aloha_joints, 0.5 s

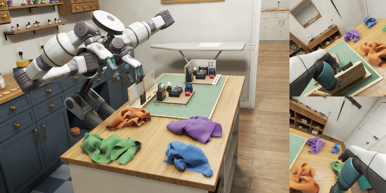R joints 133 99 -60 116 -97 93 -145, 523 -604 301, 1 1 -100, 93 -36 1, 119, tips 21 -14 152, 30 130 154, 6 130 155. L joints 155 -1 -92 121 82 -94 125, 470 -240 160, 1 -1 -100, -100 -6 -1, 20, tips 21 -38 153, 33 -78 154, 9 -78 154. Torso joints 276. Base. Camera 1312 -1730 670, -44 83 -34, 90 44 -7
[2.708, -0.011, -1.612, 2.110, 1.437, -1.639, 2.173, 0.17, 0.021, -0.038, 0.153, 0.033, -0.078, 0.154, 0.009, -0.078, 0.154, 2.320, 1.733, -1.053, 2.031, -1.696, 1.617, -2.525, 1.00, 0.021, -0.014, 0.152, 0.030, 0.130, 0.154, 0.006, 0.130, 0.155, 0.276, 0.000, 0.000, 0.000]

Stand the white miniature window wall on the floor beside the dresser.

[2.560, -0.033, -1.630, 2.132, 1.308, -1.711, 2.211, 0.17, 0.022, -0.038, 0.153, 0.033, -0.078, 0.154, 0.009, -0.079, 0.154, 2.320, 1.734, -1.054, 2.032, -1.695, 1.615, -2.525, 1.00, 0.021, -0.014, 0.152, 0.030, 0.130, 0.154, 0.006, 0.130, 0.155, 0.276, 0.000, 0.000, 0.000]
